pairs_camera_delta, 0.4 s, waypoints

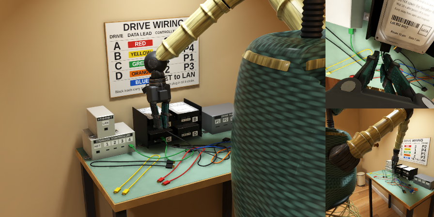R -6 56 1487, 9 98 18, 90 -16 40, 14. Base. Camera 619, -3 -95 -30

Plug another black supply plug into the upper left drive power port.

position x=+1 y=+9 z=+3 rotation rx=-0.3 ry=+0.0 rz=+0.0 | base forward=+0 left=+0 turn_left=+0.0
